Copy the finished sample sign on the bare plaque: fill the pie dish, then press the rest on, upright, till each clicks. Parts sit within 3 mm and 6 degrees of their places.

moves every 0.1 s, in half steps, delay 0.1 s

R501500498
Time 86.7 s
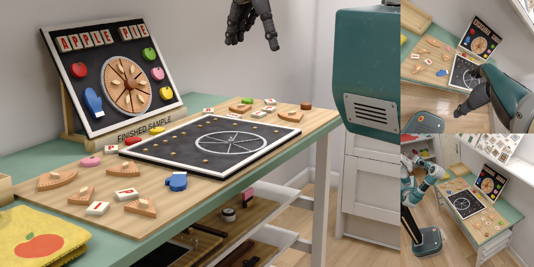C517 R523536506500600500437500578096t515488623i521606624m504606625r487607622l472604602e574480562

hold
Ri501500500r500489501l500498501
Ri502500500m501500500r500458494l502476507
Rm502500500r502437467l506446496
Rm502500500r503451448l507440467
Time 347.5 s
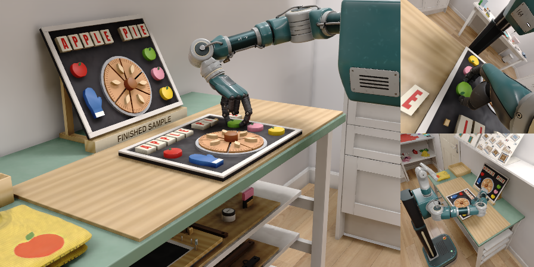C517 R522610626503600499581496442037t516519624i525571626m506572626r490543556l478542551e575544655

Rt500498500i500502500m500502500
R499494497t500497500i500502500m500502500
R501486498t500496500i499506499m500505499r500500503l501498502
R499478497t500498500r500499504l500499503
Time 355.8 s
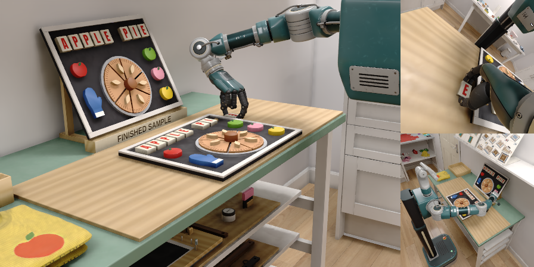C517 R522612655504600499576497435040t515517625i524572626m506572625r490540566l479539559e576543655

Rt501513498i499495499m500496499r500501498l500500498
Rt502521496i499491498m500493498r500500497
R499496497t502521495i499490497m500491497r500500497l501500497
R499478497t502521496i499488497m499489497r500500497
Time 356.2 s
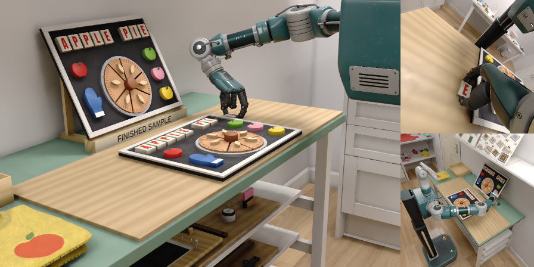C517 R522612655504600499576497435037t515519624i524571626m507572625r490540563l479539558e575543655

R500460496500498500500r500500497l501501498
R500460494500486500500r500500497l500500498
R497474492500472500500t502522495r500500497l500500498e485478489
R492484488502454501500e469462481
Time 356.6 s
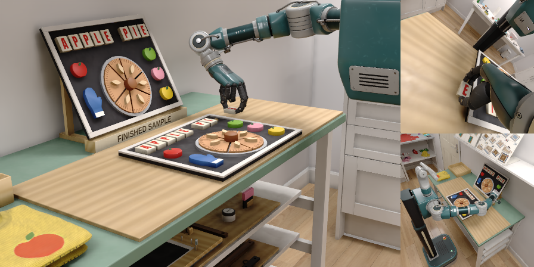C517 R522606654504600499580497440037t515519624i524570625m506571625r491540560l479539555e575539655

R490486487502442501500m500491497r500501498l500501498e465456475
R491488485500436500500e469466476
R493492486501434498500
R492492488501434498500t501522495r499501499l500501499
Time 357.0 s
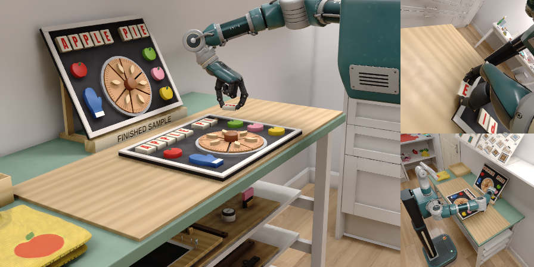C517 R520604652503600501597497477037t515519624i524570625m506571625r491541558l479540552e569531651

R490492487500436500500
R491494485500436500500
R491496485502436501500t502522495r500501499l500501499
R490496487502436501500
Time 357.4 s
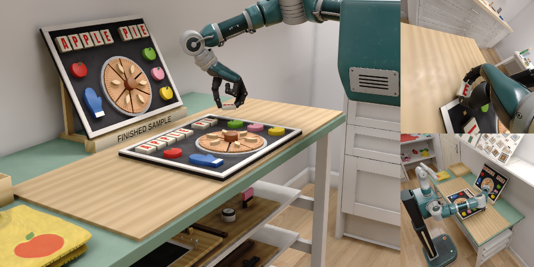C517 R518603651503600502598496517037t514519624i524570625m506571625r490541557l478541552e568528649

R490498487501436498500
R490498487501436498500
R491498485502436501500
R493498486500436500500
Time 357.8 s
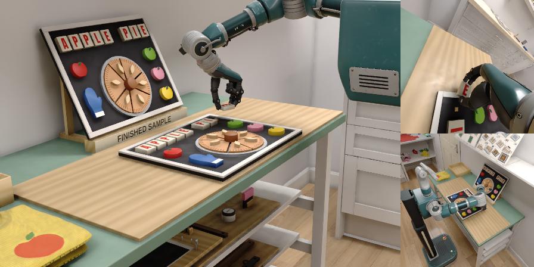C517 R515602648503600504577495564037t515519624i524570625m506571625r490542556l478542551e569523649

R490498487500436500500
R490498487500434500500
R490498487500434500500
R492498488500436500500
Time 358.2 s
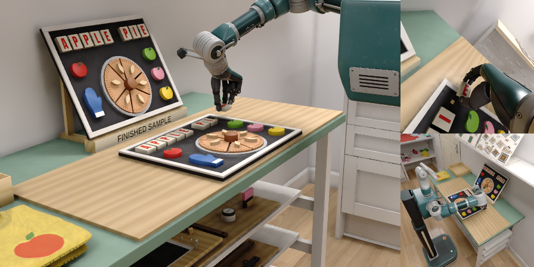C517 R513602646501600505539495592037t515519624i524570625m506571625r490542556l478542551e572519651

R490498487500436500500
R490500487500436500500
R490500487500436500500
R490498487500436500500
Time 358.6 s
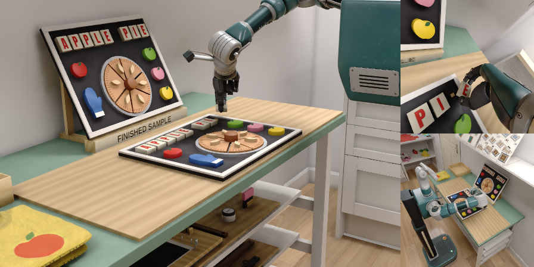C517 R511602644500600505494495600037t515519624i524570625m506571625r490542556l478542551e578516654

R492500488501436498500
R490500487500436500500
R490502487500436500500
R492504488500436500500e544510525
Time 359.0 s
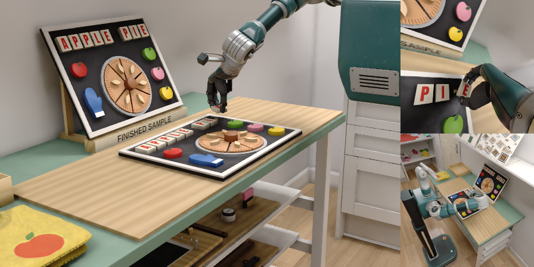C517 R509602642499600504450496586037t515519624i524570625m506571625r490542556l478542551e585514658

R491506490500438500500e547524528
R492510492500454500500e533522520
R496516494500472500500e517518511
R498512495500486500500
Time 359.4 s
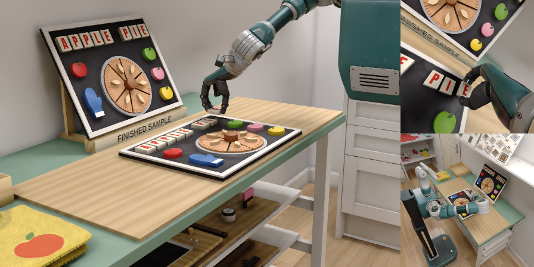C517 R508604641499600504421496561037t515519624i524570625m506571625r490542556l478542551e592518662

R500508496
R501502498
hold
hold
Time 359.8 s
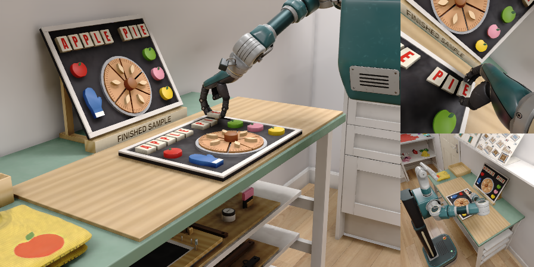C517 R507606640499600504419497558037t515519624i524570625m506571625r490542556l478542551e592518662

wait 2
R501504498501502498500
R499508497503502497500
R499510497503502497500
R499506497
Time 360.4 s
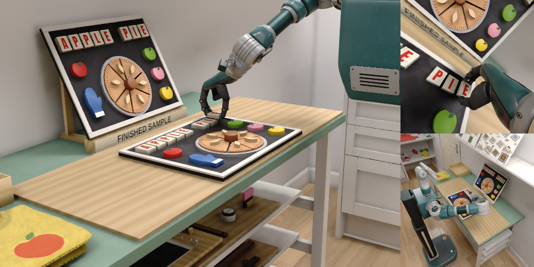C517 R507607640500600505419497559037t515519624i524570625m506571625r490542556l478542551e590519662

R502506496t503522495m500490496r500501499
R502506496
R502510496
R501512498
